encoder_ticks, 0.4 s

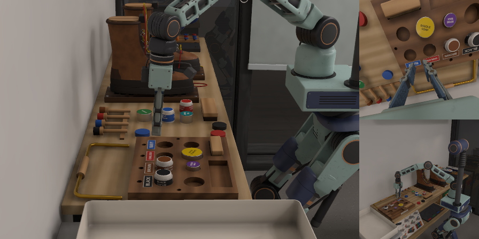R joints -29 51 15 64 -16 64 46, 556 378 100, 7 0 -100, 1 100 0, 26. Torso joints 331. Base. Camera 536 1825 687, -3 -93 -37, -100 3 1
1720,2628,2222,2774,1865,2774,2568,26,331,0,0,2048

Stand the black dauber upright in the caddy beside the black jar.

1817,2626,2230,2782,1844,2743,2484,26,330,0,0,2048
